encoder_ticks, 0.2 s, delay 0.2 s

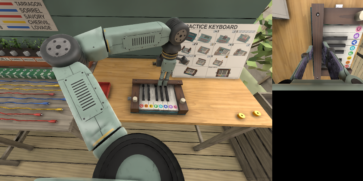R joints -44 108 80 115 70 91 18, 636 -119 81, 0 0 -100, -100 0 0, 27. Torso joints 572. Base. Camera 231 3 495, 62 3 -78, 4 -100 0
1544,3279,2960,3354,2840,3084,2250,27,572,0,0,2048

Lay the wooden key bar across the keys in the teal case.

1544,3272,2971,3360,2851,3076,2247,0,572,0,0,2048
